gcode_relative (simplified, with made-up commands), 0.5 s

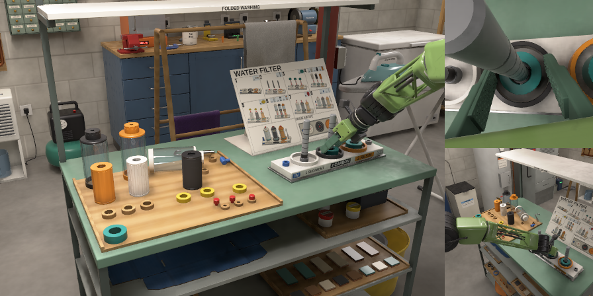R 1178 -223 54, 60 22 -77, 35 -94 0, 62. Base. Camera 63 578 592, 86 -33 -38, -36 -93 0

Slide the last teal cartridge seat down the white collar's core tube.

G91 G1 X0.2 Y0.1 Z49.6
